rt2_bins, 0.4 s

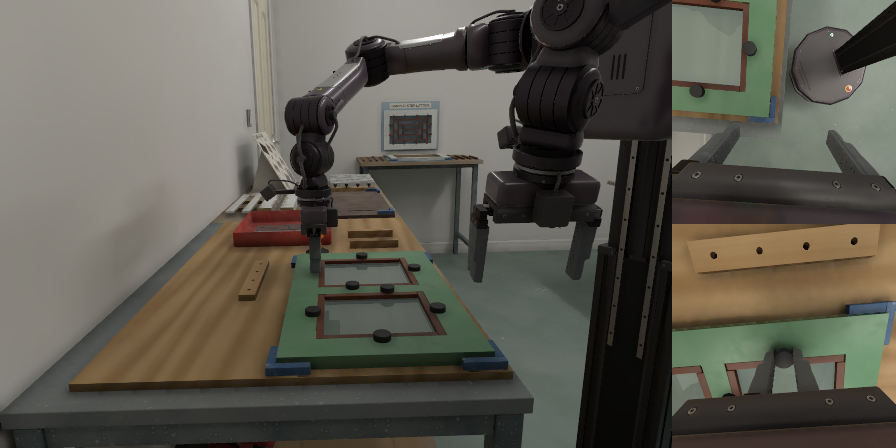R 491 -296 48, 0 0 -100, -43 -90 0, 23. L 390 115 143, -9 -18 -98, -90 43 0, 110. Camera 833 484 330, -43 -87 -23, -89 45 -2

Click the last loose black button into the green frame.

0 127 128 117 128 128 128 255 128 128 128 128 128 128 0
